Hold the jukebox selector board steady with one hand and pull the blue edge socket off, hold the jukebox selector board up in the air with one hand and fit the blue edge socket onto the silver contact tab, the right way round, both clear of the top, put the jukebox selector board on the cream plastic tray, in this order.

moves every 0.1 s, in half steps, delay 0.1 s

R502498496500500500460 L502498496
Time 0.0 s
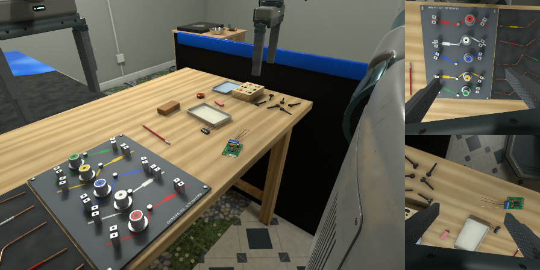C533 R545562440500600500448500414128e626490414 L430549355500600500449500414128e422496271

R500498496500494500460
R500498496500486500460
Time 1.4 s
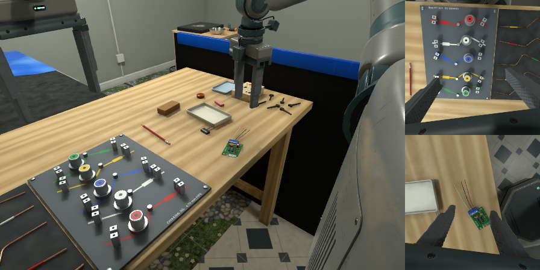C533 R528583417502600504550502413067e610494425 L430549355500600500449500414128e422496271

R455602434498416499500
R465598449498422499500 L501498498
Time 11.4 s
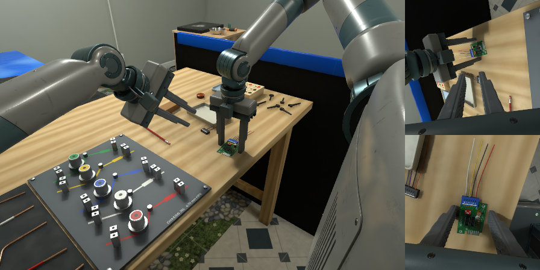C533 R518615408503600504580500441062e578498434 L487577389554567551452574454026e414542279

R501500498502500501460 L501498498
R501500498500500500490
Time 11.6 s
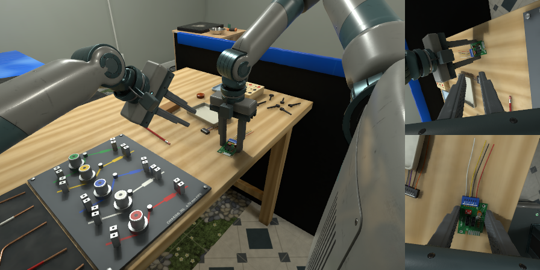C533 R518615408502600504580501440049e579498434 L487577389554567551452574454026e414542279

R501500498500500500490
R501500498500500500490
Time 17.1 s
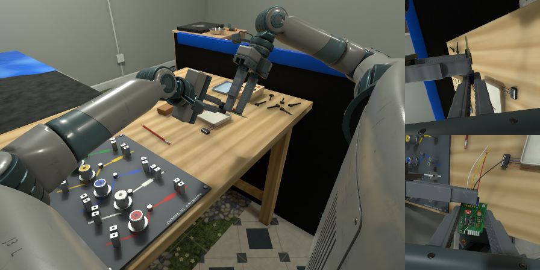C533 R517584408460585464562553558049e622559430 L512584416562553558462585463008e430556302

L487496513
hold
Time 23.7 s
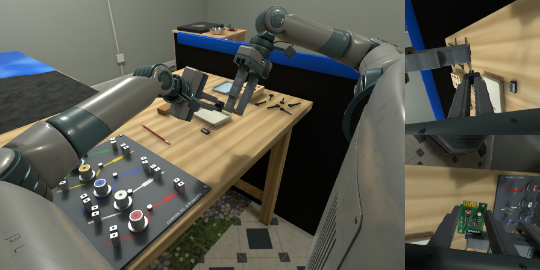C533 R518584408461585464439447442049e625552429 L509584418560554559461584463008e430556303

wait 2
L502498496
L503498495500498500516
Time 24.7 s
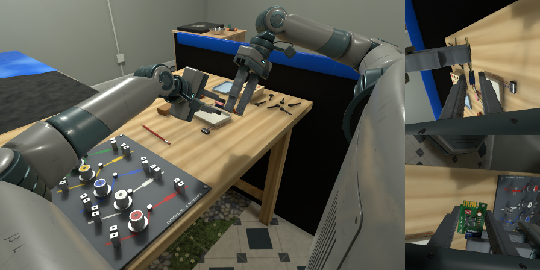C533 R518584408461585463439447441049e625552429 L510584418560554560461584463024e430555302

L480476474e481488479
L467466463e472484468
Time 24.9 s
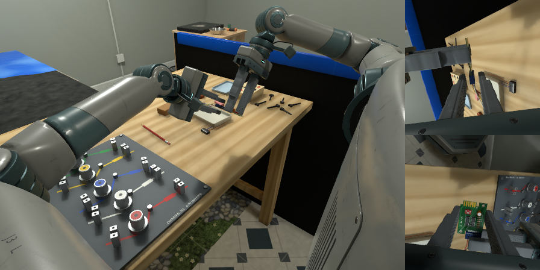C533 R518584408461585463439447441049e625552429 L509583417560554560461584463024e430555302

Re502490501 L459450457e469474464
R501498498501500498500 L459438457e469470464
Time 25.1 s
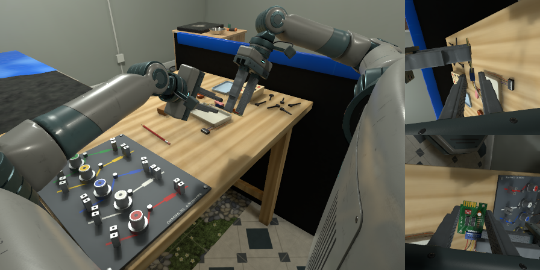C533 R518584408461585463439447441049e625552429 L506581415560554560461584463024e428554300

R502498505505500494500 L472424468e476460472
R499500515512502490500 L484418478e487456487
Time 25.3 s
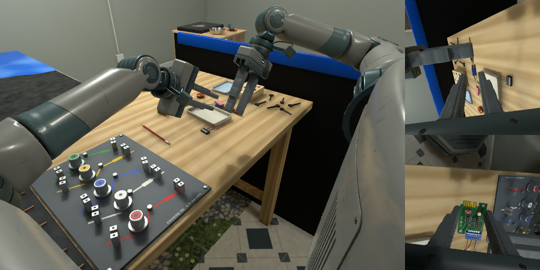C533 R518584408462585463439447441049e625552429 L503576411560554560461584463024e425551296

R495504540520502483500 L495436488e496466498
R488506568525504477500 L498462495e501482503
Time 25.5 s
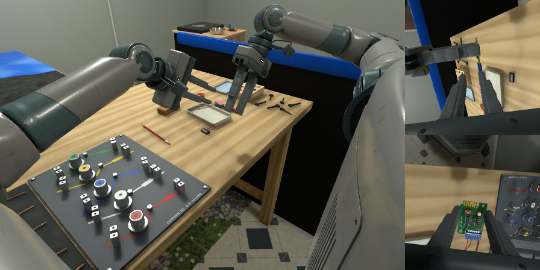C533 R518585409464587466437451440049e624549430 L502570410560554560461584463024e423548295

R482508594527504473500 Le503496504
R477512612529504474500
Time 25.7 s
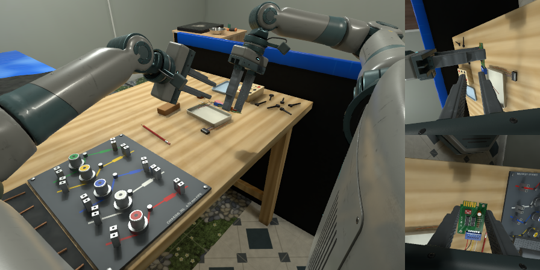C533 R517585414469591472434459438049e622541432 L502567410560554560461584463024e423545295

R475516620528504476500
R474520622527504478500
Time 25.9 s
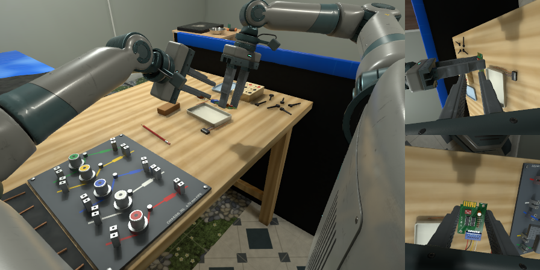C533 R515586423476595479430468436049e617530433 L501567410560554560461584463024e423545295

R473524623527504478500
R475532620530504477500
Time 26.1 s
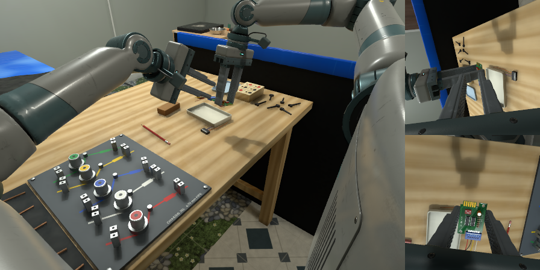C533 R513588433482597485428477434049e611521434 L501567410560554560461584463024e423545295

R479542608530504477500
R483548590529502479500e408454509
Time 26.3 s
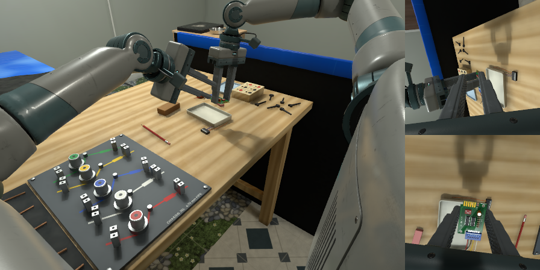C533 R511591442488599493426486434049e604514435 L501567410560554560461584463024e423545295

R488548563519502485500e430480509
R494544538
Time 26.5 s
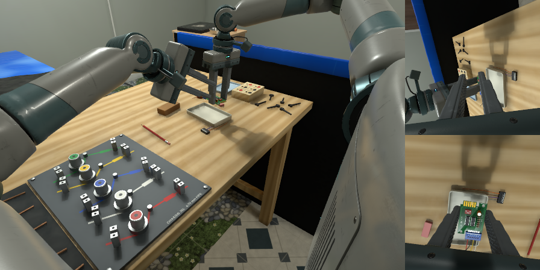C533 R509595450494600500425496434049e597509436 L501567410560554560461584463024e423545295

R498530517
R500516504503500499500 L504496497
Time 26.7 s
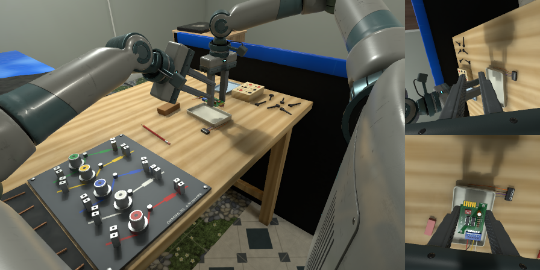C533 R509599453497600502425499434049e592508436 L501567410560554560461584463024e423545295

hold
hold
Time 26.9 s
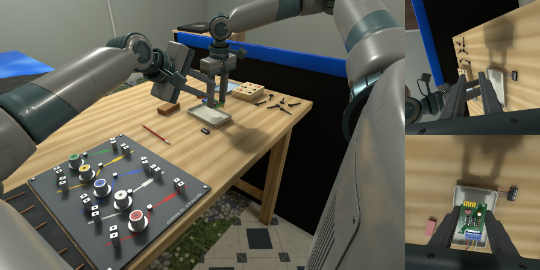C533 R509600453497600503425500434049e592509437 L502567410560554560461584463024e423545295

hold
hold
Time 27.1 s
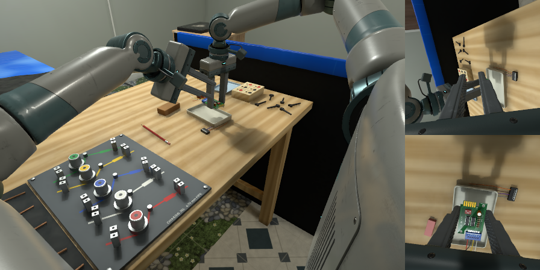C533 R508600453497600503425500434049e591508437 L502566410560554560461584463024e423545295

hold
hold
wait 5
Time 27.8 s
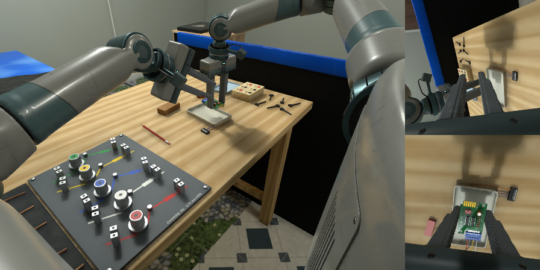C533 R508600453497600503425500434049e591509437 L502566410560554560461584463024e423545295

hold
R501496498
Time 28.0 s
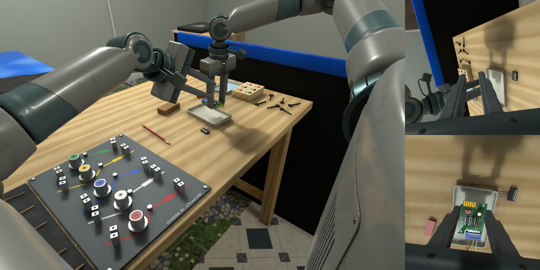C533 R509600453497600503425500434049e591509437 L502566410560554560461584463024e423545295

hold
hold
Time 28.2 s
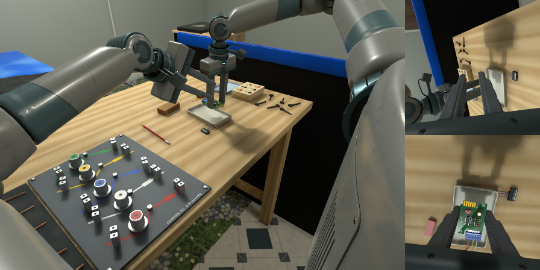C533 R509600453497600503425500434049e591509437 L502566410560554560461584463024e423545295

hold
hold
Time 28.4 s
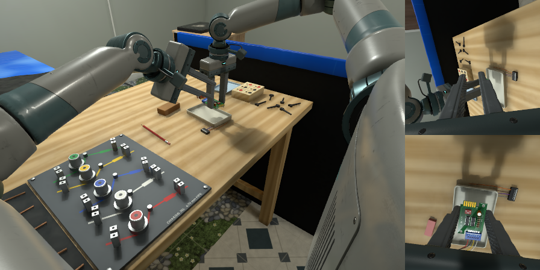C533 R509600453497600503425500434049e591508437 L502566410560554560461584463024e423545295

hold
hold
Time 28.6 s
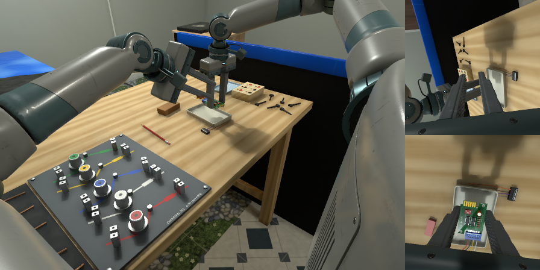C533 R509600453497600503425500434049e591509437 L502566410560554560461584463024e423545295

hold
hold
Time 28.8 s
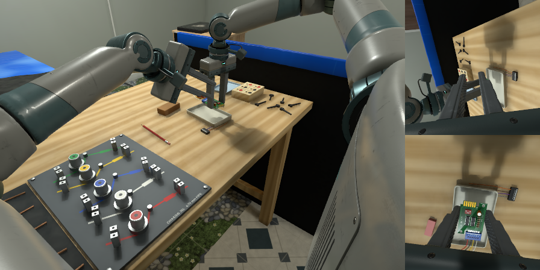C533 R509600453497600503425500434049e591508437 L502566410560554560461584463024e423545295

hold
hold
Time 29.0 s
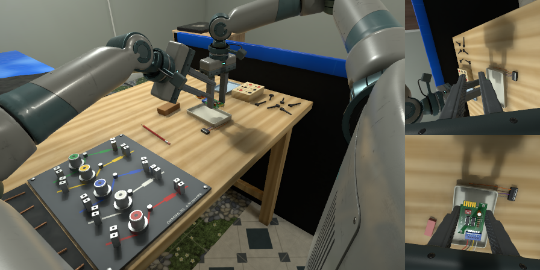C533 R509600453497600503425500434049e591508437 L502566410560554560461584463024e423545295

hold
hold
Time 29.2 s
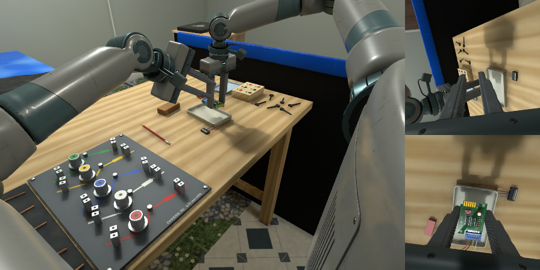C533 R508600453497600503425500434049e591509437 L502566410560554560461584463024e423545295

hold
hold
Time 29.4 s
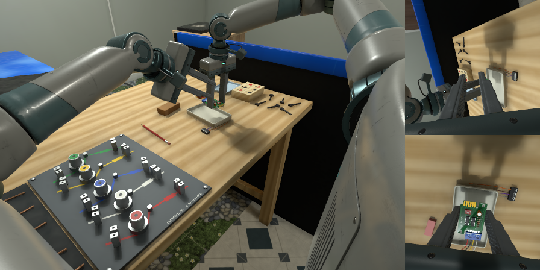C533 R509600453497600503425500434049e591508437 L502566410560554560461584463024e423545295

hold
hold
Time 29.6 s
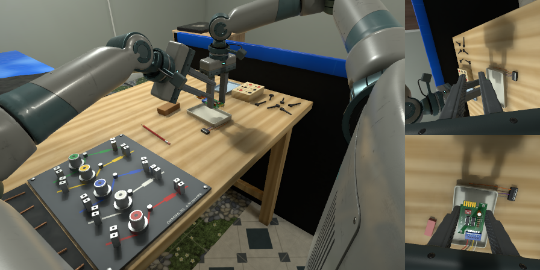C533 R509600453497600503425500434049e591508437 L502566410560554560461584463024e423545295

hold
hold
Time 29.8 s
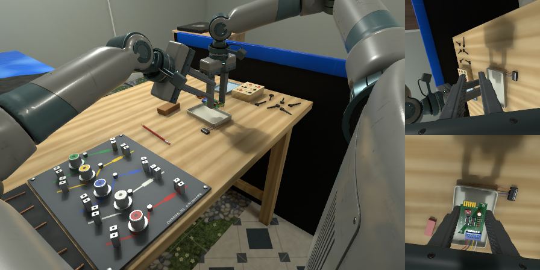C533 R509600453497600503425500434049e591508437 L502566410560554560461584463024e423545295

hold
hold
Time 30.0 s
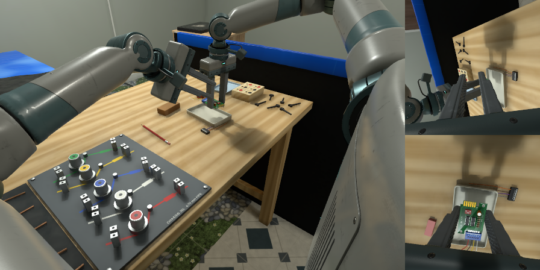C533 R509600453497600503425500434049e591508437 L502566410560554560461584463024e423545295

hold
hold
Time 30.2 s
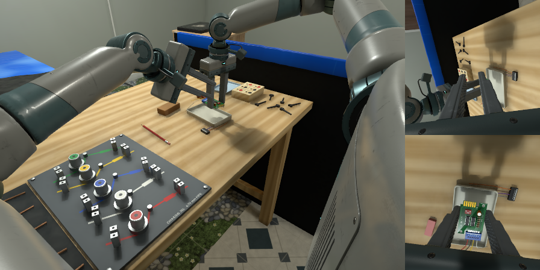C533 R509600453497600503425500434049e591508437 L502566410560554560461584463024e423545295

hold
hold
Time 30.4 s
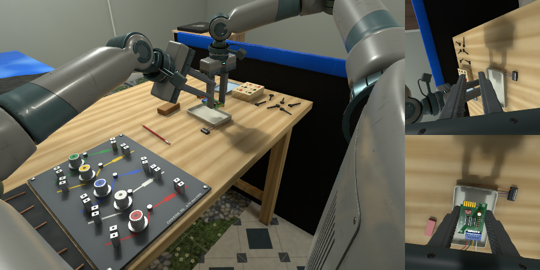C533 R509600453497600503425500434049e591508437 L502566410560554560461584463024e423545295

hold
R500512496
R501528494500502500500
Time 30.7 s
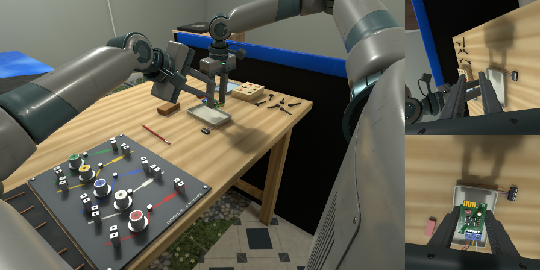C533 R509600453497600503425500434049e591508437 L502566410560554560461584463024e423545295

R500548491
R500560491
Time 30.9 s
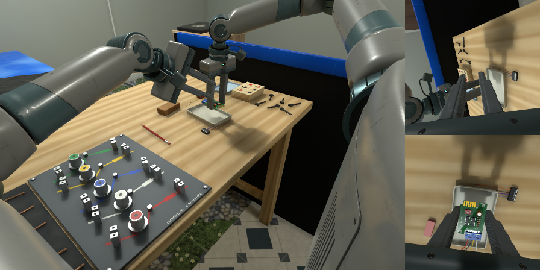C533 R508602453497600503425500434049e591509437 L502566410560554560461584463024e423545295

R499560493
R501554494
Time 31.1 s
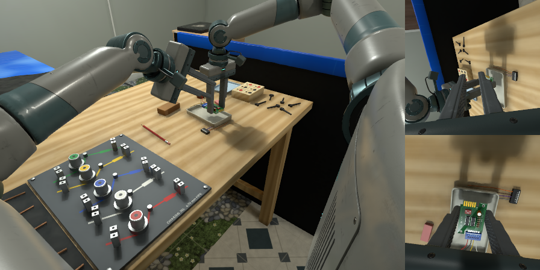C533 R508606453497600503425500434049e590510437 L502566410560554560461584463024e423545295

R502538496
R502524496
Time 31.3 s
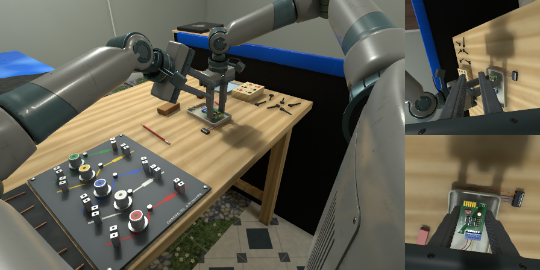C533 R508611452497600503425500434049e588511438 L501566410560554560461584463024e423545295

hold
hold
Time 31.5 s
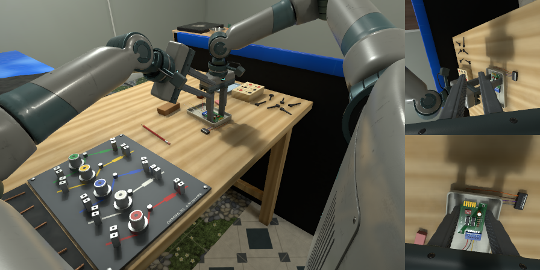C533 R508614452497600503425500434049e588512438 L502566410560554560461584463024e423545295

hold
hold
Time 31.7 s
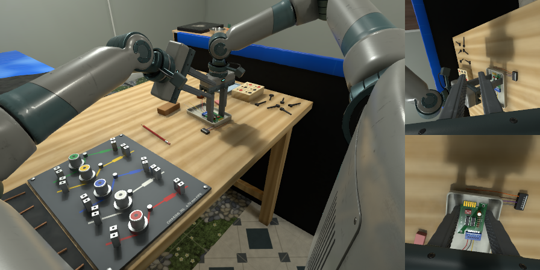C533 R508614452497600503425500434049e588512438 L502566410560554560461584463024e423545295

R501498498
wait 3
R502500496500500500510
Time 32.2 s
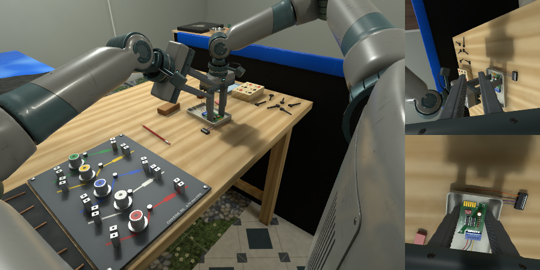C533 R508614453497600503425500434049e588512438 L502566410560554560461584463024e423545295

R502500496500500500508
hold
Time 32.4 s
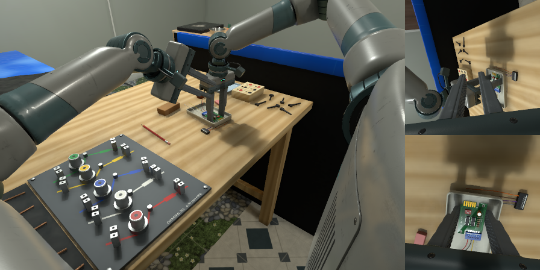C533 R508614453497600503425500434049e588512438 L502566410560554560461584463024e423545295

R501494498
R502488496
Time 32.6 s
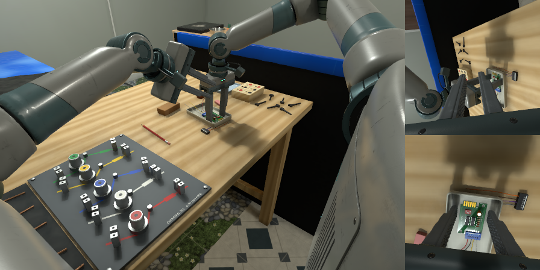C533 R508614452497600503425500434059e588512438 L502566410560554560461584463024e423545295

R502472496
R502452496
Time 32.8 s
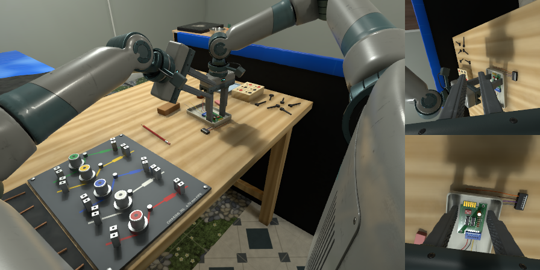C533 R508614452497600503425500434057e588512438 L502566410560554560461584463024e423545295

R504430493
R506414488
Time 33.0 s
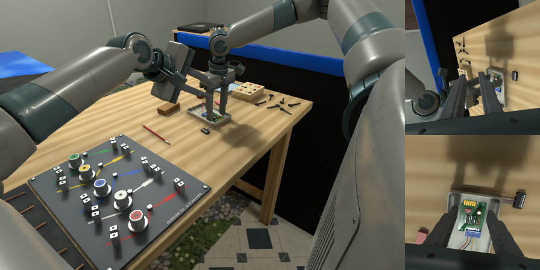C533 R508611452497600503425500434057e589511438 L502566410560554560461584463024e423545295

R513404475
R519402463
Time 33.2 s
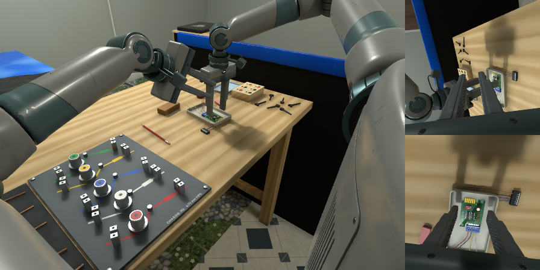C533 R509605452497600503425500434057e591509437 L502566410560554560461584463024e423545295

R524412454
R526430453
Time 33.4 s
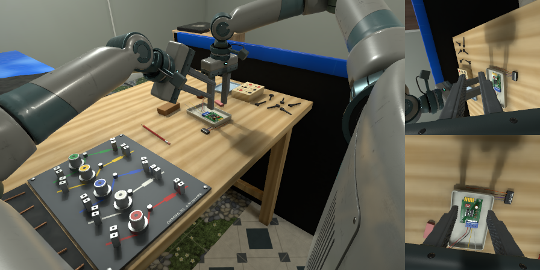C533 R510598450497600503425499434057e594507436 L502566410560554560461584463024e423545295

R521454463
R514474478500502500500
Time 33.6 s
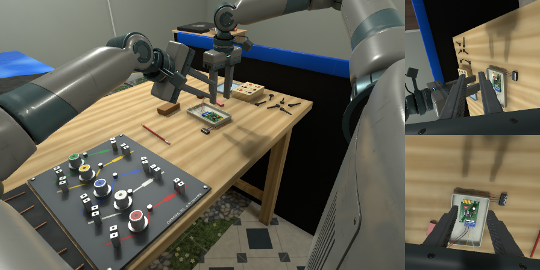C533 R512591446497600503425500434057e597506434 L502566410560554560461584463024e423545295

hold
hold
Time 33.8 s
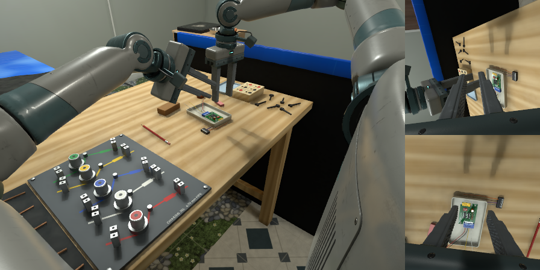C533 R513589444497600503424500434057e599506434 L502566410560554560461584463024e423545295

hold
R500498496
